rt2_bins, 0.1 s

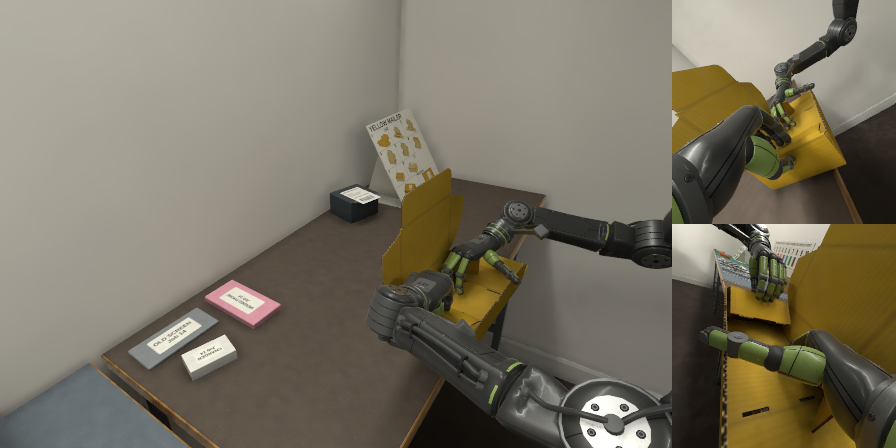R 504 -161 814, 7 47 -88, 68 62 38, 43, tips 117 15 64, 21 66 126, 4 80 125, -13 81 122, -34 58 108. L 526 15 877, -8 -46 -89, 12 88 -46, 20, tips 14 -27 124, 21 -61 124, 4 -63 125, -13 -60 122, -27 -62 109. Base. Camera 422 643 1396, 41 -79 -46, -90 -44 -4

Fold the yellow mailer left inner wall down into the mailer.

0 128 128 128 128 128 128 133 128 128 128 128 128 128 128 128 128 128 128 128 128 128 128 128 126 125 142 127 124 238 129 129 128 128 128 128 128 128 128 127 130 128 128 128 128 128 128 128
